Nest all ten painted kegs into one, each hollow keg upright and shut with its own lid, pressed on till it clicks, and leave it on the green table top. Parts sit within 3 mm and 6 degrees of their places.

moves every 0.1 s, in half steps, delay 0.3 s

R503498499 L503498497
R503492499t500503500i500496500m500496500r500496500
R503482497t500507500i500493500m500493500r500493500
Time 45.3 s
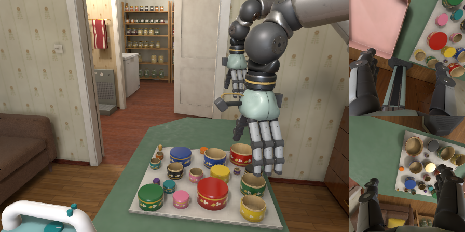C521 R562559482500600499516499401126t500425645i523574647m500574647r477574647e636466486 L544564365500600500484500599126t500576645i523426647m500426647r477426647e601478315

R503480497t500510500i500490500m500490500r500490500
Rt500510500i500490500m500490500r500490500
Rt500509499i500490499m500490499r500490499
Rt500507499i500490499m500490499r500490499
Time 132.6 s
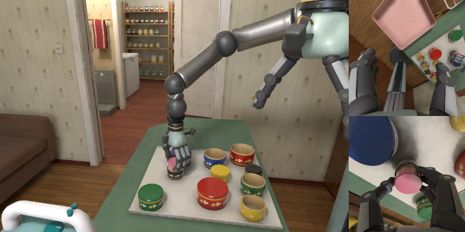C521 R502624444498600497563499423054t500467644i523529645m500538647r477529646e552512486 L552530336500600501437500578126t500576645i523426647m500426647r477426647e626444320

Rt500493501i500510500m500504500r500509500
Ri500504500m500501500r500503500
Rt500498500r500501500
R504484500t500495500i500503500m500504500r500504500
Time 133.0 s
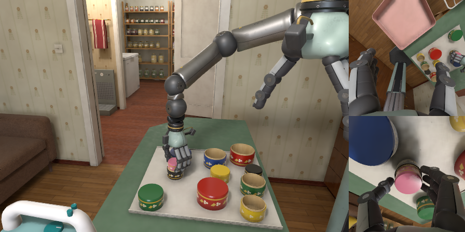C521 R502624444498600497563499423066t500460644i523540647m500544647r477539646e552512486 L551530336500600501437500578126t500576645i523426647m500426647r477426647e626444320

R504470500t500492500i500507500m500507500r500508500
R504456500m500505500
R508450501
R530462499m500499500
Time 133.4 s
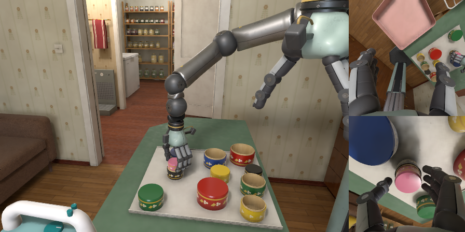C521 R502623444498600498563499423072t500456645i523543647m500546647r477543646e552512486 L551530336500600501437500578126t500576645i523426647m500426647r477426647e626444320

R556484499
R587496498
R608498498
R622498497501500498500
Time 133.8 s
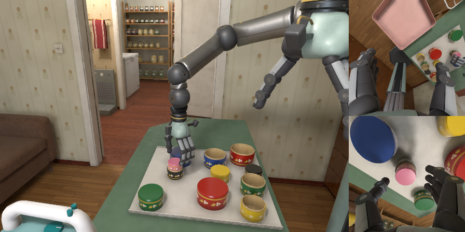C521 R506615443498600497563499423081t500451645i523548646m500549647r477548646e554507491 L551530336500600501437500578126t500576645i523426647m500426647r477426647e626444320

R624498496
R624500496503498499500
R622500497
R622500497501500498500
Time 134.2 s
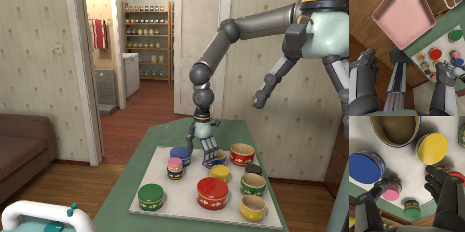C521 R529615443498600498563500423081t500450645i523548646m500549647r477549646e558501499 L552530337500600501437500578126t500576645i523426647m500426647r477426647e626444320

R626500499
R624498498501500498500
R617498497
R596500497
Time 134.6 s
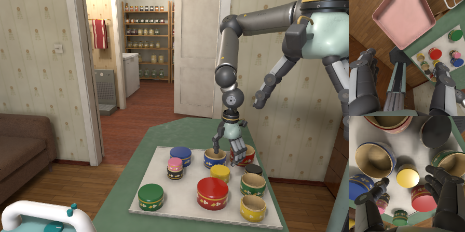C521 R555615443499600499564500423081t500450645i523548646m500549647r477549646e562497503 L552530336500600501437500578126t500576645i523426647m500426647r477426647e626444320

R568500497
R539504499
R513510499
R504512500
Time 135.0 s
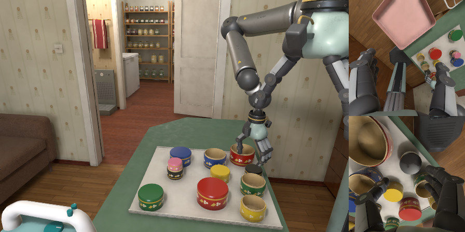C521 R578615442499600500563500423081t500450645i523548646m500549647r477549646e563499504 L552530336500600501437500578126t500576645i523426647m500426647r477426647e626444320

R502508501
R502504501
hold
hold
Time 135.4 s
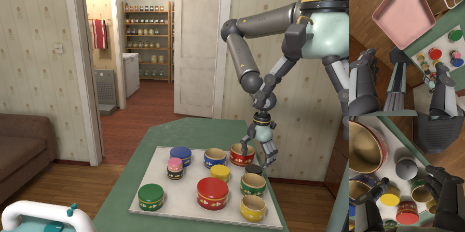C521 R581617442499600500564500423081t500450645i523548646m500549647r477549646e563501503 L551530336500600501437500578126t500576645i523426647m500426647r477426647e626444320

hold
R504508501
R503522503
R503542503
R502556501t500502500i500498500r500498500
